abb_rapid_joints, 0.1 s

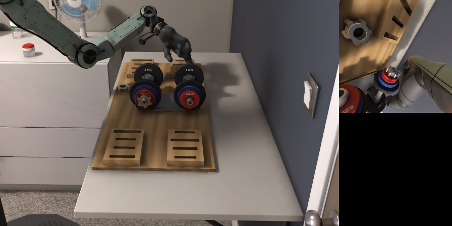R joints -11 37 73 -62 -96 -30, 695 -103 133, -37 -88 -30, 88 -24 -40, 44, tips 20 14 148, 18 101 149, 7 52 89, -13 48 79. Torso joints 668. Base. Camera -143 -1385 738, 46 75 -48, 85 -52 1
MoveAbsJ [-11.4,37.4,73.4,-61.6,-96.5,-29.6], vmax, fine, tool0;
g_MoveTo 44.0;
Set_thumb [19.6,13.6,148.5];
Set_index [17.6,101.3,149.1];
Set_middle [7.5,52.1,89.1];
Set_ring [-13.1,48.4,79.4];
Set_torso [667.7];
Set_base [0.0,0.0,0.0];

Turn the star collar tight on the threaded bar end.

MoveAbsJ [-12.2,35.8,74.4,-61.8,-97.5,-29.2], vmax, fine, tool0;
g_MoveTo 41.9;
Set_thumb [19.8,13.3,148.2];
Set_index [19.3,96.8,149.5];
Set_middle [7.5,52.1,89.3];
Set_ring [-13.1,48.6,78.7];
Set_base [-0.1,0.0,0.0];
